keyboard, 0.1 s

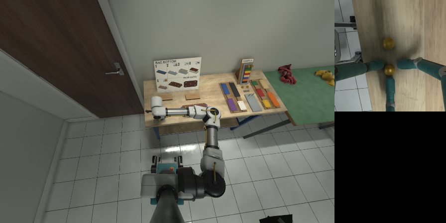R -74 927 369, -1 100 0, 49 0 87, 25, tips 0 -19 200, 16 10 200, -16 10 200. Base. Camera 1781, 0 90 44, 100 0 0

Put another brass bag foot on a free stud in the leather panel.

-
